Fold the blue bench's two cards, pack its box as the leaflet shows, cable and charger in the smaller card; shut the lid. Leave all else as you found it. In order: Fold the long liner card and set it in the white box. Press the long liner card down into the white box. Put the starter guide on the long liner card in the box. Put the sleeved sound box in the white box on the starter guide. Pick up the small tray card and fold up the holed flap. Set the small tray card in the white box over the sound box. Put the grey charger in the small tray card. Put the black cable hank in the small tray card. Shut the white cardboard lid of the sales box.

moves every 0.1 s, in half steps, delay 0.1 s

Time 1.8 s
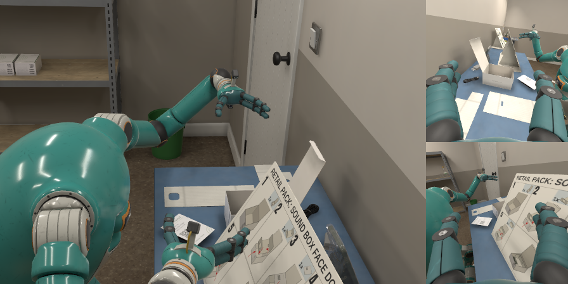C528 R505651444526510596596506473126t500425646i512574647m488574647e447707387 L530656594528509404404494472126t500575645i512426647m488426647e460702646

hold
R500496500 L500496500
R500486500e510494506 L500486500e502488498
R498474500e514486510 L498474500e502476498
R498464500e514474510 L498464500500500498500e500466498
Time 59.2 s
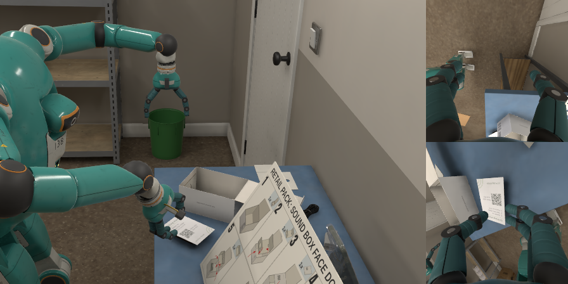C528 R485695505532582548454557432030t500476645i512523647m488523647e421620425 L469682648500600500599500511118t500568646i512433647m488433647e406628688

hold
hold
R502522506
R506540513
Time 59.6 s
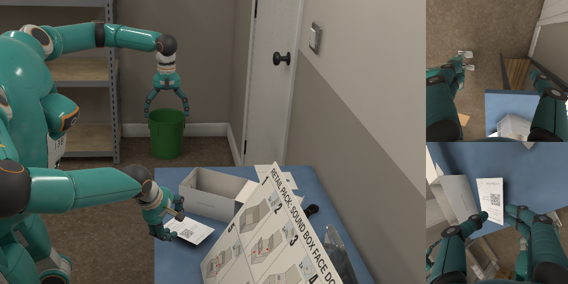C528 R486696505532582548455558432030t500476645i512523647m488523647e421621425 L470682648500600500599500511118t500568646i512433647m488433647e406628688

R507546515
R509538514
R505528509
R503520503e508508506
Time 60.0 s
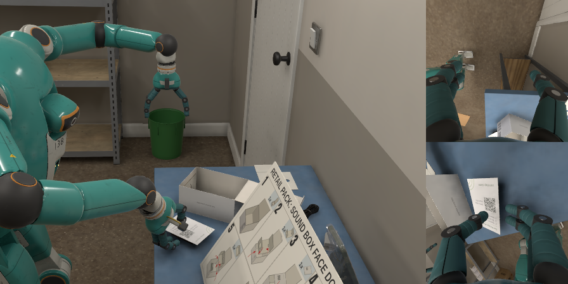C528 R487705508532582548454558432030t500476645i512523647m488523647e424628427 L470682648500600500599500511118t500568646i512433647m488433647e406628688

R502512499
hold
R500500500
hold
Ri500501500
R500504500m500501500
R500506500
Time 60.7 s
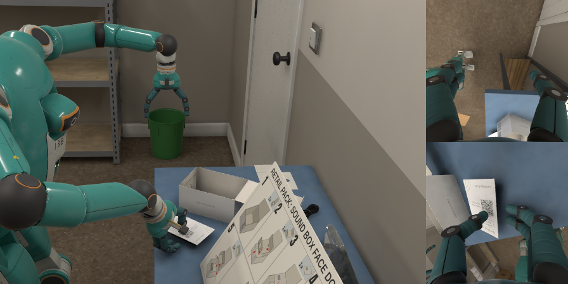C528 R487706508532582548454558432030t500476645i512522646m488522647e425628428 L470682648500600500599500511118t500568646i512433647m488433647e406628688

R500506500
hold
Ri500502501
Ri500503501m500503501
hold
R501502502
R501498502i500504502m500504501
R505498509
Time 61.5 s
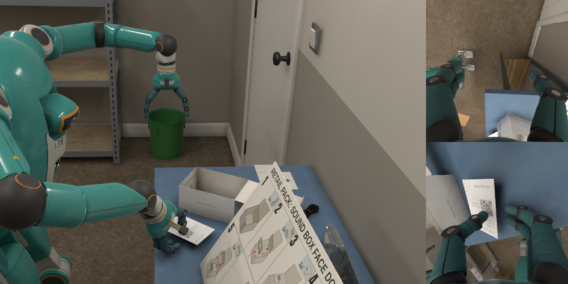C528 R487706508532582548454557432029t500476645i512522646m488522646e425628428 L469682648500600500599500511118t500568646i512433647m488433647e406628688

R512500517
R513500521
R512500519t500504500i500496500m500497500
Rt500505500i500494500m500495500
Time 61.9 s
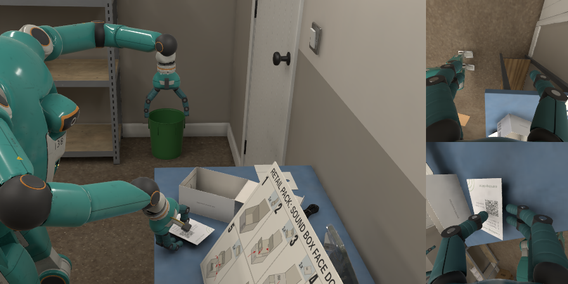C528 R489706511532582548454557432031t500476645i512524647m488525647e428630430 L470682648500600500599500511118t500568646i512433647m488433647e406628688

Rt500505500i500493499m500495500
R499498496t500505500i500493499m500495500
R496496495t500505500i500494500m500495500
R497496497t500505500i500495500m500495500
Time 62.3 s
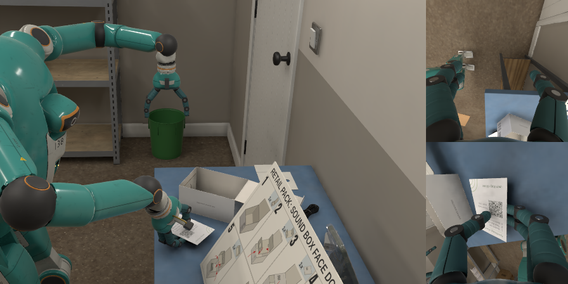C528 R490706512532582548454557432018t500482645i512516647m488519647e428630430 L470682648500600500599500511118t500568646i512433647m488433647e406628688

R497498497t500505500i500495500m500494500
R497498497t500505500i500494500m500494500
R497496497t500505500i500494500m500494500
R498496494t500503500i500494500m500494500
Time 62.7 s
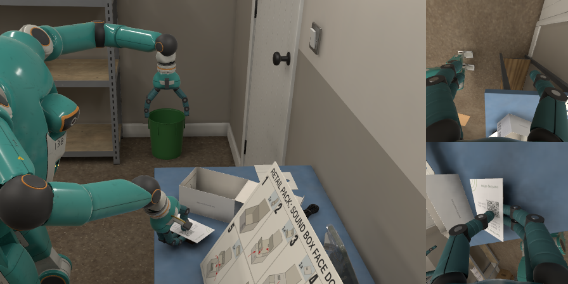C528 R489705511532582548455558432007t500488646i512511647m488512647e427629429 L470682648500600500599500511118t500568646i512433647m488433647e406628688

R498498494t500499500i500500499m500494500
Rt500502499i500498499m500499499
Rt500511496i500492497m500494497
Rt500520491i500485494m500489494
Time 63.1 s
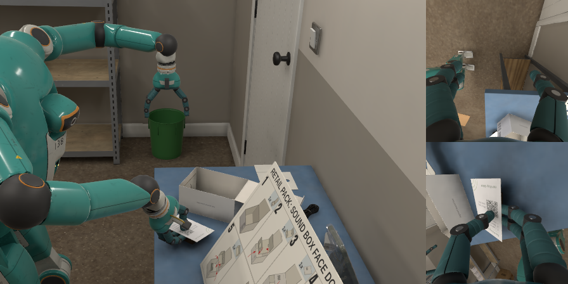C528 R489704510532582548454558432004t500488646i512509647m488509647e426628429 L470682648500600500599500511118t500568646i512433647m488433647e406628688

Rt500524487i500481491m500483492
Rm500483492
R497502499t500519489i500481490m500482491
R501486502t500516492i500479489m500481490
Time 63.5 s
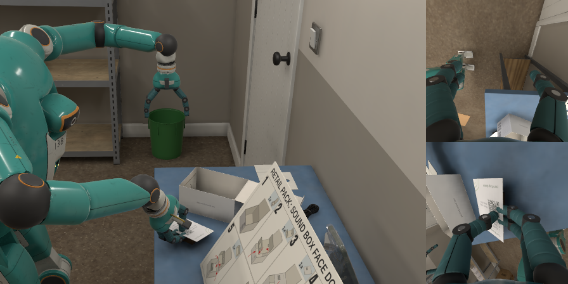C528 R489704510533581548455558432000t500496642i512508647m488508647e426628429 L469682648500600500599500511118t500568646i512433647m488433647e406628688

R504464507t500514493
R506448511
R508438512
R507432510
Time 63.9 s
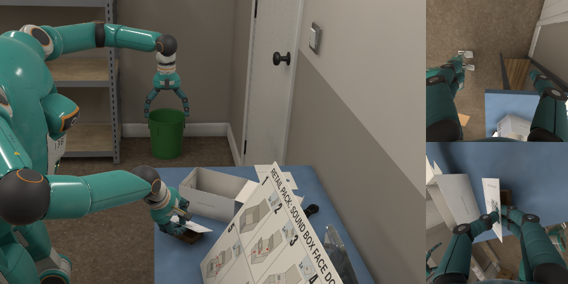C528 R490696512532582548454558432000t500496642i512506647m488507646e427624429 L470682648500600500599500511118t500568646i512433647m488433647e406628688

R505426509
R502448506
hold
hold
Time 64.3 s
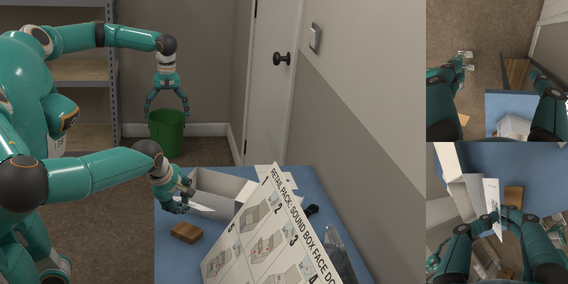C528 R491683513532582548454558432000t500496643i512506647m488507646e427619428 L470682648500600500599500511118t500568646i512433647m488433647e406628688

hold
R493490513488478495500
R485478526477456488500e527486519
R483476533472446484500t500513494i500480489m500481490
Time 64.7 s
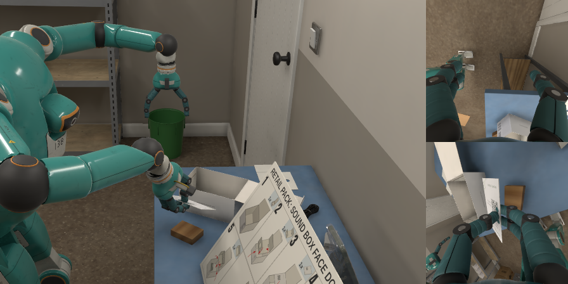C528 R490682515529584547463555425000t500496643i512506647m488507646e430618430 L470682648500600500599500511118t500568646i512433647m488433647e406628688

R481482533470444484500
R481484533470442486500
R481484533470444486500
R479484534470444484500
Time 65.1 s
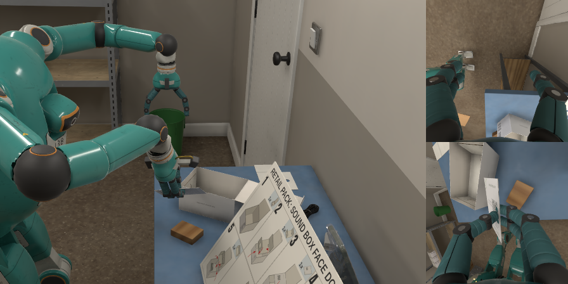C528 R486678522520590538505538408000t500495643i512506647m488507646e438617437 L470682648500600500599500511118t500568646i512433647m488433647e407628688

R479484534472442484500
R479484534475440487500
R479484534477440493500
R481484533478440496500e537482545
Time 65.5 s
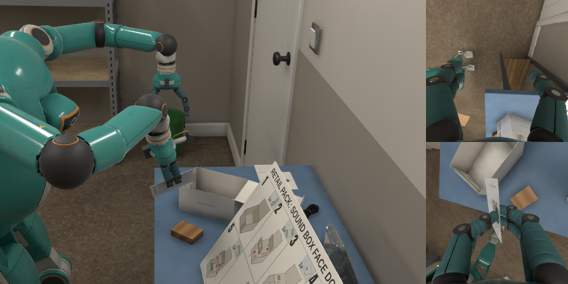C528 R481674529515595527548517414000t500495643i512506647m488507646e446615445 L470682648500600500599500511118t500568646i512433647m488433647e407628688

R481484533480438498500
R481484533480438498500
R481484533480438498500
R482484535480436498500
